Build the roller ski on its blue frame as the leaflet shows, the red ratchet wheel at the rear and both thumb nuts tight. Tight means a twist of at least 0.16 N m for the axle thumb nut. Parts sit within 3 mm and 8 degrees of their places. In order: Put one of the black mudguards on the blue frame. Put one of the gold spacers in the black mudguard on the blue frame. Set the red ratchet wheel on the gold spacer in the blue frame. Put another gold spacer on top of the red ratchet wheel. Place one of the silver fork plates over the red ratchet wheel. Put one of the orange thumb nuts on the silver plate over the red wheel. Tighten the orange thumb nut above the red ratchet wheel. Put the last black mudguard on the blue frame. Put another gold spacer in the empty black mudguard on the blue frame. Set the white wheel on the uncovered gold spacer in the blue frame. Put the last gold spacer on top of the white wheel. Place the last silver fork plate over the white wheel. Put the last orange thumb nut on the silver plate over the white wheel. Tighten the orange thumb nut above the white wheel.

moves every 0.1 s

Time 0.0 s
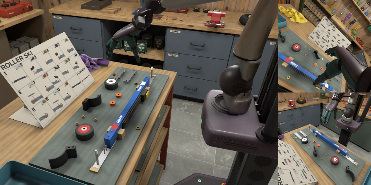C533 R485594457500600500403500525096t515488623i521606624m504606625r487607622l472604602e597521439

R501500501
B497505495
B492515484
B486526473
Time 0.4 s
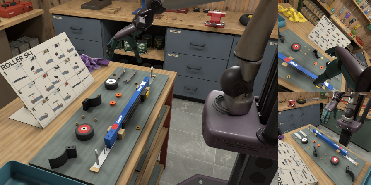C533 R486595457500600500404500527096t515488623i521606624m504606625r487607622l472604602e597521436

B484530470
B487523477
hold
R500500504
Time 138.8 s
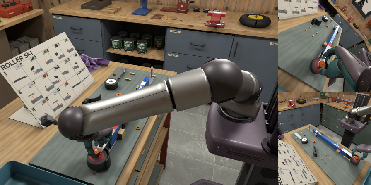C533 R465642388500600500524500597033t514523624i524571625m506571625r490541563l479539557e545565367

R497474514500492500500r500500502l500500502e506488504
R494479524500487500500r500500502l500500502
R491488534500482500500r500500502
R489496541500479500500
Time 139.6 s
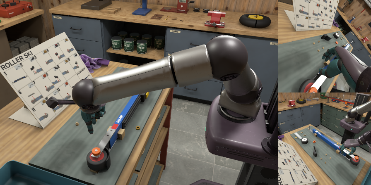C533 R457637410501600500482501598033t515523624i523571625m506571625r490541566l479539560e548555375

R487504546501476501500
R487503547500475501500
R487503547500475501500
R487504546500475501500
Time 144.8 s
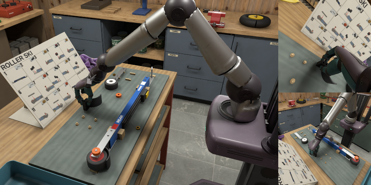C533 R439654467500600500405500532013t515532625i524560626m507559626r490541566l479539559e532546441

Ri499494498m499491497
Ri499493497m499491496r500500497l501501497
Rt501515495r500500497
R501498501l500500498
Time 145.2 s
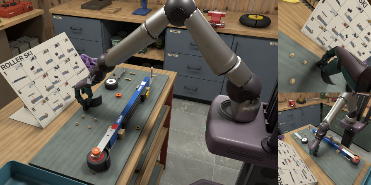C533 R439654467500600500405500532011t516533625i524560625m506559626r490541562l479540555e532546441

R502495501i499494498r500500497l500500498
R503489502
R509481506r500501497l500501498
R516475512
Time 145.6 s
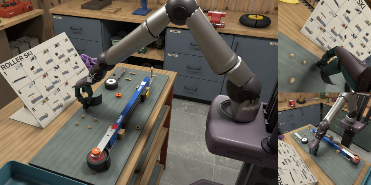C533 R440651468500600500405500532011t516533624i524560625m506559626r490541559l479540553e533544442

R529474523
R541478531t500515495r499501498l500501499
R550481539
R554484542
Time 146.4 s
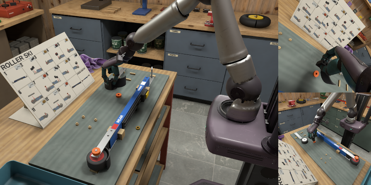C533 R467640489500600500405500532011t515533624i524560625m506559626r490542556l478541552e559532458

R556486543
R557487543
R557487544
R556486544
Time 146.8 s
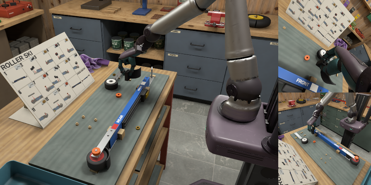C533 R487635505500600500405500532011t515533624i524560625m506559626r490542556l478541552e576530465

R556486543
R554488541
R548496536
R540505530
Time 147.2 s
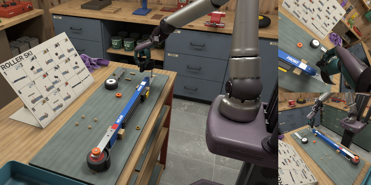C533 R505631519500600500405500532011t515533624i524560625m506559626r490542556l478541552e589530468

R526516519
R515522511
R506521504
R503515501
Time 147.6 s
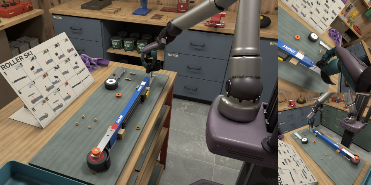C533 R511638525500600500405500532011t515533624i524560625m506559626r490542556l478541552e593533473

hold
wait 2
R500499499
hold
hold
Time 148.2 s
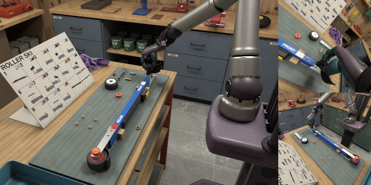C533 R511639525500600500405500532011t515533624i524560625m506559626r490542556l478541552e593534475

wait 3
R500499498
hold
Rm500490495r500501499l500501499
hold
hold
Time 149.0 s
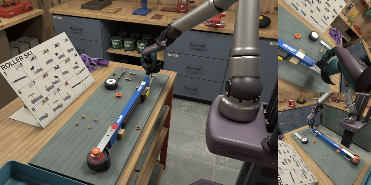C533 R511639524500600500405500532011t515533624i524560625m507559626r490543556l478542551e592534474

R501500499
hold
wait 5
R500502499501499500500
R500505499
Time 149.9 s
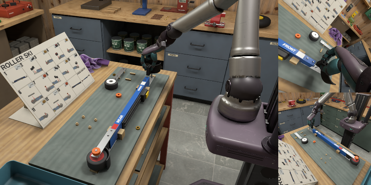C533 R511640524500600500405500532011t515533625i524560625m507558625r490543556l478542551e592534474

R500510498502497499500
R501514498503496499500
R501515498503496499500
R501514498502497499500
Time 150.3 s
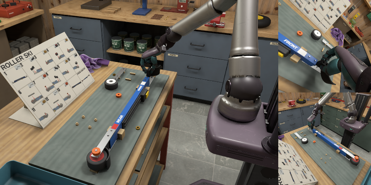C533 R511644524501600503404500528011t515533625i524560625m507558625r490543556l478542551e592535477

R501512499501498499500
R501511499
R501514499
R501517499
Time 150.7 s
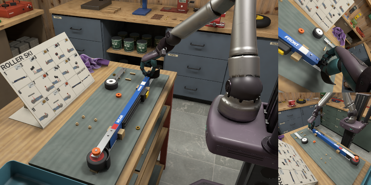C533 R511649524502600504404501527011t515533625i524560625m507558625r490543556l478542551e592537480

R501516499
R500512499
R500506499
hold
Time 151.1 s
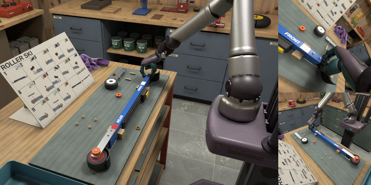C533 R511653524502600504404501527011t515533625i524560625m507558625r490543556l478542551e591540483

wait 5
Rt500508498i499497499m499495498
Rt501500500i500499500m500499500
Rt500498500i500502500m500502500
Rt500496500i500504500m500504500
Rt500495500i500508500m500509500r500499502l500499501
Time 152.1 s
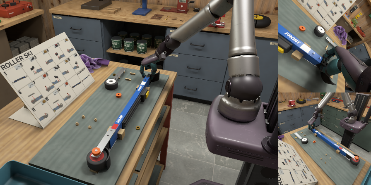C533 R511653524502600504404501527015t515531625i524561625m507560626r490543556l478542551e591540483

Ri500506500r500498506l501497503
Ri500503501m500504500r500499504l501498506
Rr500497504l501499504
R501498500i500499500r500499505l500500502
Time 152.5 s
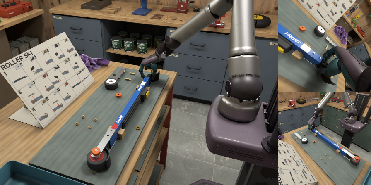C533 R511653524502600504404501527026t515526625i524567626m507567626r490541561l479540555e591540483

R501496500l500500502
R501492500t500501500m499500500
R501487499r500500502
R501485499r500500501l500500502
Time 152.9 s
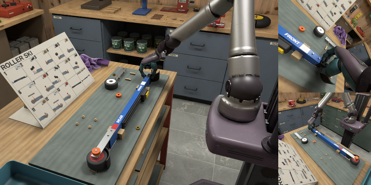C533 R511652524502600504404501527025t515527625i524566625m506567626r490540565l478540557e591539482

R501484499
R501488499
hold
Rl501499501
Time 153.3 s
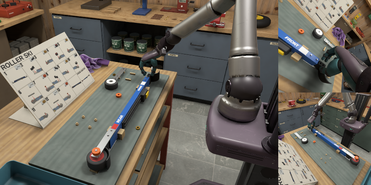C533 R511647524502600504404501527025t515527625i524566625m506567626r490540566l478540559e592537479

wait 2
Rt500498500i500502501m500499499
Rt499490501i499512502m500492494
Rt499477501i497526502m499481477
Rt500470500i494530500m500479462
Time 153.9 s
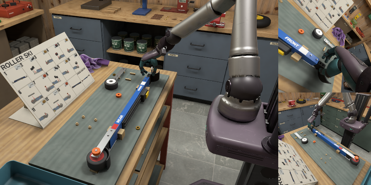C533 R511647524502600504404501527035t515518626i523578628m506558618r490540566l479539560e592537479

Rt501472498i495527497m500485461
Rt500480497i494515496m501494475
Rm501500487
Rm500500493
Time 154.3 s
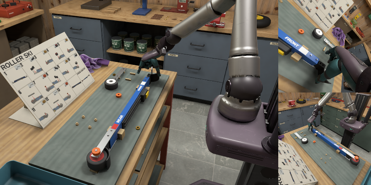C533 R511647524502600504404501527069t515489623i516603625m506543578r490540566l479539560e592537479

hold
hold
hold
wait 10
R500494497500501500500t500509502i500496501
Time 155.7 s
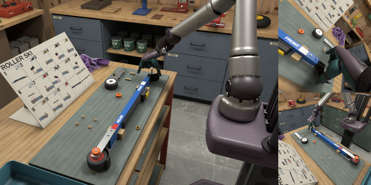C533 R511647524502600504404501527070t515488623i515603625m506543574r490540566l479539560e592537479

R499489493500502500500t500516501i500488501
R498485481500507501500t500516499i500488500
R496485469500512501500t500512495
R494489454500517501500t501510489i500492489
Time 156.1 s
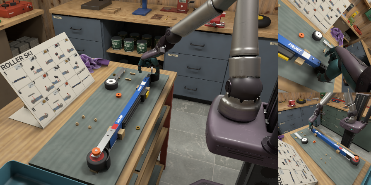C533 R510643518502600503406500535045t515506621i515590625m506543574r490540566l479539560e590533473

R493494446500520501500t501511484i501488482
R494497451500518501500t501510487i501489484
R496498461500515501500t501512492i501491491
R497498471500511500500t501510497i501490498
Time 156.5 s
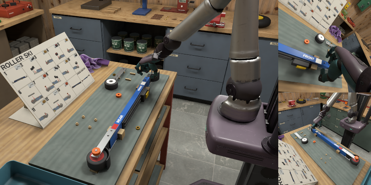C533 R508642502501600503415499553024t516520607i516575608m506543574r490540566l479539560e581525455

R498499475500510500500t501505499i501495499
R497499476500509500500t500501500i501495500
R498500477500509500500i500497500
R498499478500508500500
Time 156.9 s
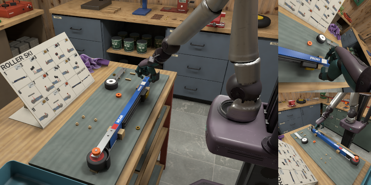C533 R507642495501600503421500561018t517523607i517569608m506543574r490540566l479539560e575523443

R498499479500508500500t500503500
R498499479500508501500t500502499i500498499l500500499e489501468
R498500479500508501500t500501500i500499500l500501500
R498500480500508500500t500501500i500498500
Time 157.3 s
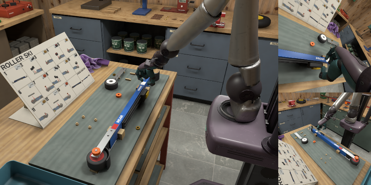C533 R507642488501600502427499569015t517525606i517567607m506543574r490540566l479539559e570523432

R497499478500508500500t501500500i500501500
R497499476500509500500t501501500
R497499473500510500500t500501500i500501500l500499500
R496499472500511501500e493508457
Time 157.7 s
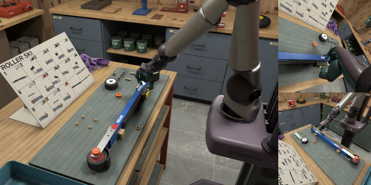C533 R505642480501600502435499576014t517526606i517568607m506543574r490540566l478539560e566525418

R496499470500511501500e497509457
R495499462500514501500
R494499452499519501500
R493499443499522501500
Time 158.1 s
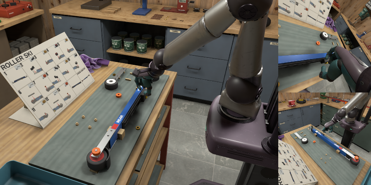C533 R503642467501600501449499586014t517527606i517568608m506543574r490540566l478539560e566529401

R492499438499524501500
R492499437499524500500
R492500437499524500500
R493505443499521500500
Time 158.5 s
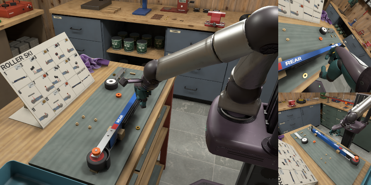C533 R501641446500600501475499597014t517527606i517568608m506543574r490540566l478539560e570540378

R494513452499518500500e502527467
R496525467499513500500
R498535481
R500539492
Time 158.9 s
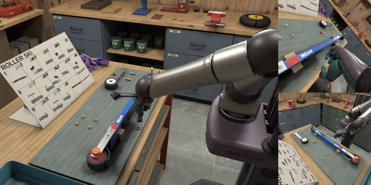C533 R499650435500600501489499599014t517527606i517568608m506543574r490540566l478539560e569549368

R501536498499501500500
R501527500
R501517501
hold
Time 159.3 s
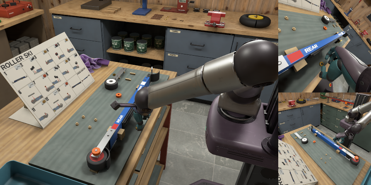C533 R499659434500600500490500599014t517527606i517568608m506543574r490540566l478539560e563554366

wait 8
R501500501
R501500502
hold
hold
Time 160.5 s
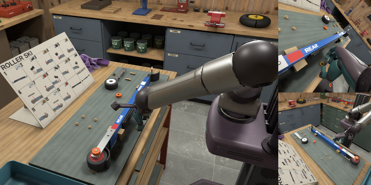C533 R499659435500600500489500599014t517527606i517568608m506543574r490540566l478539560e562554366

hold
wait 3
R501503500
R501506500
R501512500
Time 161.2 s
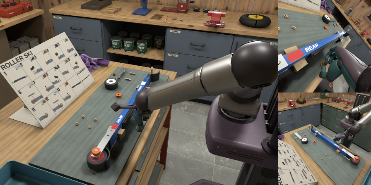C533 R499660435500600500489500599014t517527606i517568608m506543574r490540566l478539560e562555366

R501515501
R501514501
R501510501
hold
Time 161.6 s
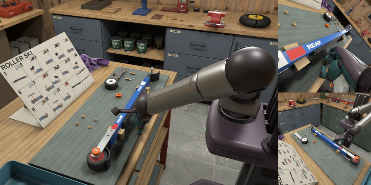C533 R499665435500600500489500599014t517527606i517568607m506543574r490540566l478539560e559557365

hold
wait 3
Rt500505500i500496501
hold
Ri500496501
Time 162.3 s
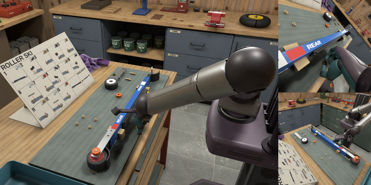C533 R499665435500600500490500599009t517530606i518565608m506543574r490540566l478539560e559557365

Ri501495500
Ri501495500
Rt500497500i500495500
Rt501498500i499500500
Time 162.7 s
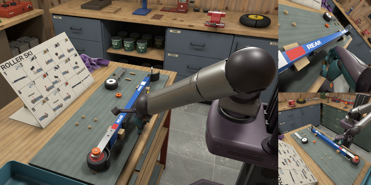C533 R499665435500600500490500599007t517530606i518561607m506543574r490540566l478539560e559557365

Rt501501499i500499499m500501499l501500499
Rt501506498i501496498m501500497r500500497l501500497
Rt501507498i501494498
Rm500500497r500500497
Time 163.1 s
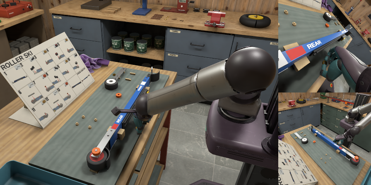C533 R499665435500600500489500599005t518532606i518560607m507543571r490540564l479539557e559558365

Rm500500497r500500497l501501497
Rt500506498i501494498m500500497
R501498500m500500497r500500497
R501494501m500500497r500501497l500500498
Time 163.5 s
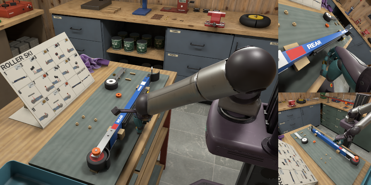C533 R499665435500600500489500599004t518532606i518560608m506543567r490540560l479540554e559557365

R501483501
R501472502m500500497r500501498l500500498
R502463507500497500500
R503462514500493500500m500501498r500501498l500501498
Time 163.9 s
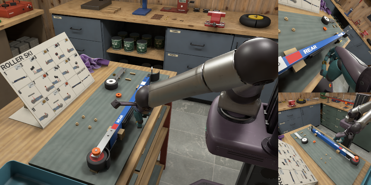C533 R499657435500600500489500599004t518532607i518560608m506543564r490541558l479540553e563553367

R505470525500486500500
R507480535500481500500
R508489542500478500500m500501499r499501499l500501499
R508493545500477500500
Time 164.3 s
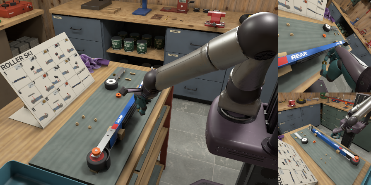C533 R501649447500600500468501595005t518532607i518560608m506545563r490542556l478541551e566543377

R508495545501476500500
R509496545501476501500
R509497545500476501500
R509497543500476501500
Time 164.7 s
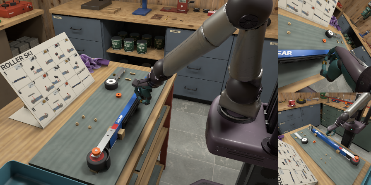C533 R503648461501600500443501582005t518532607i518560608m506545563r490542556l478541551e564532395

R507496538500479500500
R506496531500483500500
R505497525500487501500
R505497523500488501500
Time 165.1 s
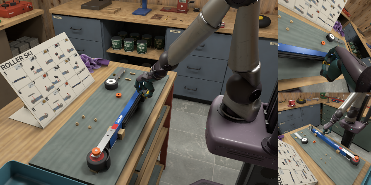C533 R505647472501600500428501569005t518532607i518560608m506545563r490542556l478541551e566526417

R504497521500489501500
R504497519500491501500
R503497516500492500500
R504498515500493500500
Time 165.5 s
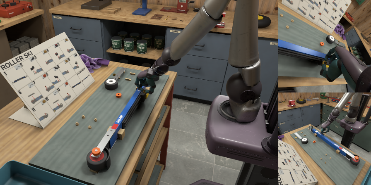C533 R506647477500600500421500562005t518532607i518560608m506545563r490542556l478541551e570524430

R503498514500493500500
R504499515500493501500
R503499515500492501500
R504499515500492500500
